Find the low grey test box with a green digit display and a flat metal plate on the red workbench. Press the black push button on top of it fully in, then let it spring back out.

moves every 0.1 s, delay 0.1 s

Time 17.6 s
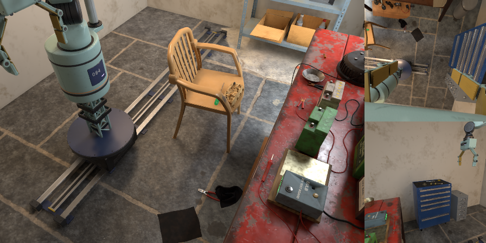C547 R392620430500600499451499413176e366504540

hold
R506501498
R516502495499501498500
R529504490498501497500
R538505487497502496500
R547508482496502496500
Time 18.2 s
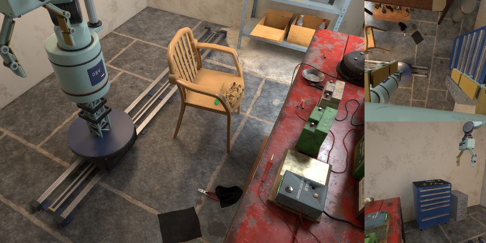C547 R403622426503600497449499414176e369505537

R552509481496502495500
R555509481495502494500
R555511480495502493500
R555511480495502492500
R555511480495502492500
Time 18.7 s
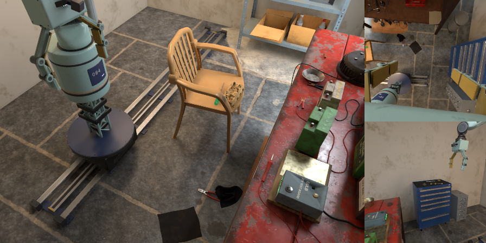C547 R431627416510599491445498416176e380510528

R554509481494502492500
R554509481494502493500
R553509481494503493500
R553509480494503492500
R552509480494502492500
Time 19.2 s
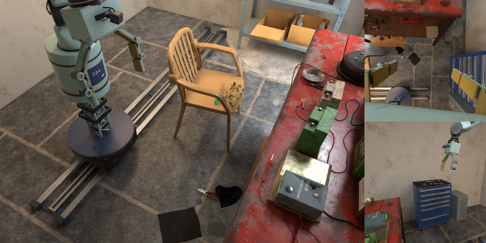C547 R456632407517597483441496419176e389515521

R553510478494502492460
R554511478495502492460
R553510478495502492460
R553509479494502493460
R553510480494502493460
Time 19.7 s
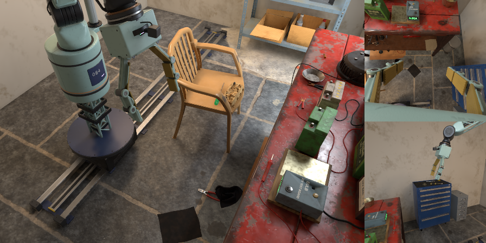C547 R487637394526593475437497422135e404526510

R553510481494502492460
R552511479494502492460
R553511478494502493460
R553512478494503493460
R553514478494503492460
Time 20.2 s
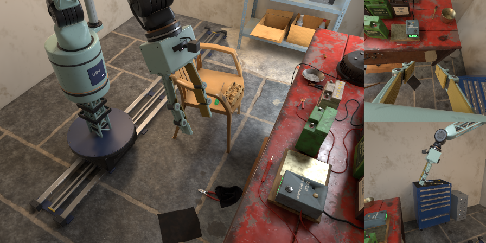C547 R514643384533589468434498425062e419538502

R554514480493502492460
R554514480493502492460
R554515479494502493466
R551515478494503493500
R551515478494503492500
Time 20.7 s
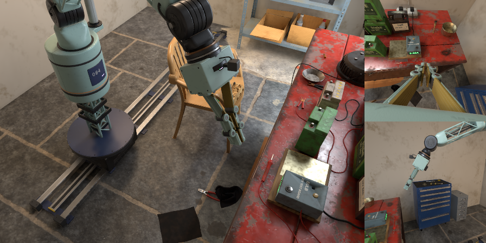C547 R542651373539583460430498429000e435555494

R551516479493502492500
R551517478493502492500
R549520478494502493500
R544519478
R537518480496501496500
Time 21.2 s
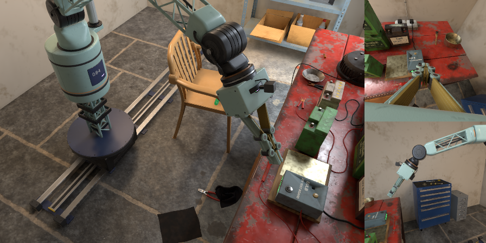C547 R565659363544577453427500431000e447572488

R530517483
R520512487
R512509490
R506504494
hold
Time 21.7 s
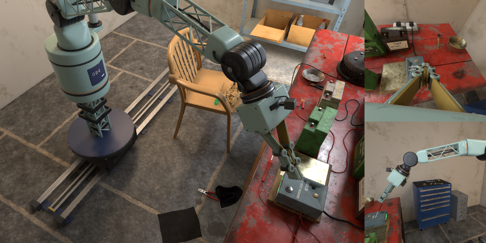C547 R577666356545575451427500432000e458595482

R500500499
hold
hold
R502509501
R504522502
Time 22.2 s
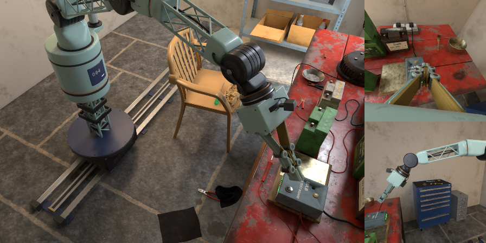C547 R577667356546574451427500432000e457594482

R505532502
R504532501
R502523502
R501518501
R500511501
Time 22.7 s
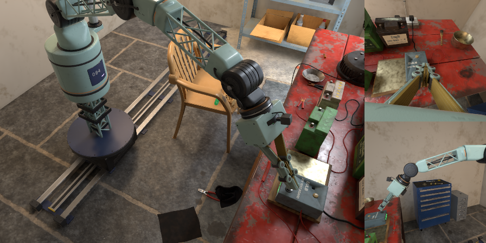C547 R579681357546574451427500432000e459598481

R499507501
R499506501
R500506500
R500506500
hold
R500506500
hold
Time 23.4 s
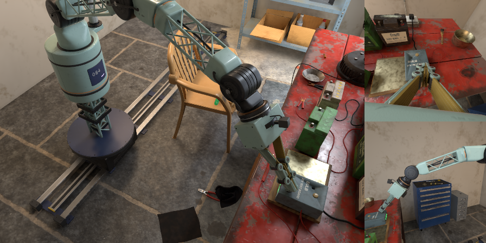C547 R579683357547573450427500432000e459598481

hold
R500502500
R500495500501500501540
R499485501500500500540
R497475503500500500540
R491468508500500500540
R485465514500500500540
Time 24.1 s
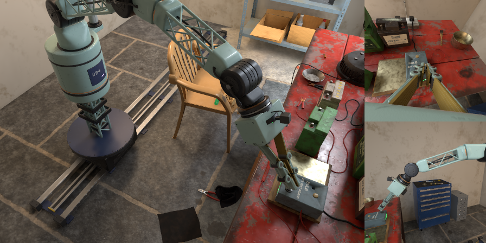C547 R578676358546573450427500432019e457592483

R478463521500500500540
R474466526501500501540
R471473529502500502540
R470475531502500502540
R471478529502500502540
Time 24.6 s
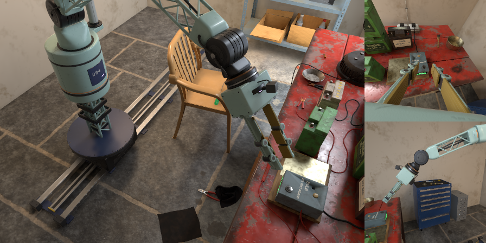C547 R565659371547572449427500432055e446563495

R474483526502500502540
R480489520502500502540
R487493514502499502540
R493498508502499502540
R498500503502500501540
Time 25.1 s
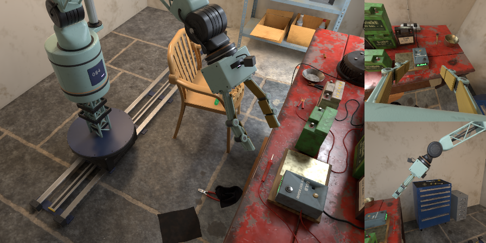C547 R555652382547573450427500431127e438550503

R500500500501500501540
R500501499501500501528
hold
hold
hold
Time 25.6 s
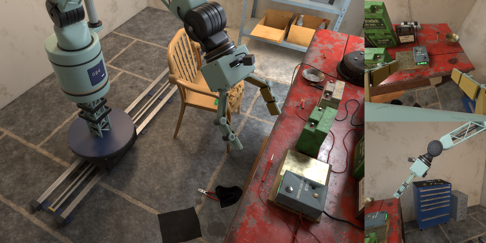C547 R554652382546574451427500431176e438550503

hold
hold
hold
hold
hold
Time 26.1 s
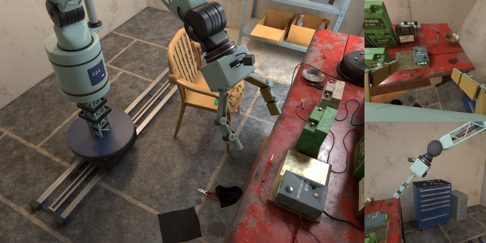C547 R554652382546574451427500431176e438550503

hold
